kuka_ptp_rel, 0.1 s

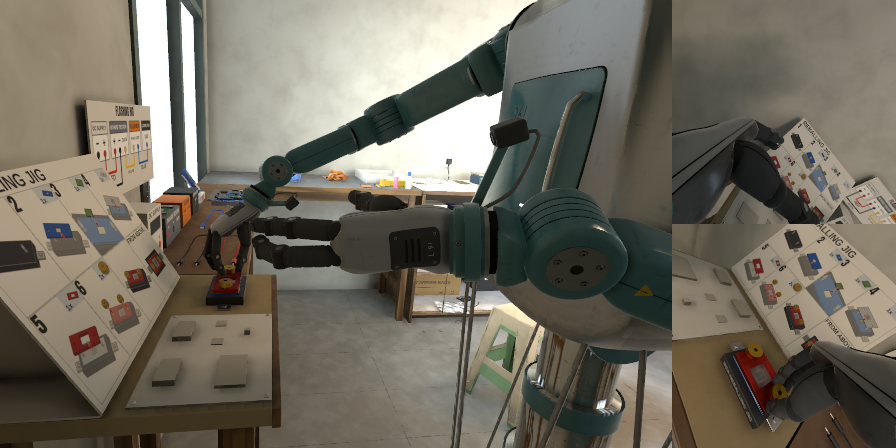R joints 58 44 -81 63 86 -29 -18, 561 -301 42, 0 0 -100, 86 51 0, 20, tips 15 29 125, 24 64 126, 6 64 126. L joints -28 0 -11 136 15 -26 79, 382 103 257, 60 -80 -1, -78 -59 21, 96, tips 15 12 123, 21 -106 124, 4 -106 125. Torso joints 436. Camera 374 492 347, -4 -97 -25, -100 2 6

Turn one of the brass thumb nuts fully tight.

R: PTP_REL {A1 0.00, A2 0.08, A3 -0.14, A4 0.25, A5 -0.53, A6 0.19, A7 0.81}
R: GRIP(3.7)
R: SET_thumb({thumb_x 1.5, thumb_y 11.8, thumb_z -4.2})
R: SET_index({index_x -1.1, index_y -5.6, index_z -2.0})
R: SET_middle({middle_x 0.0, middle_y -5.3, middle_z -2.1})
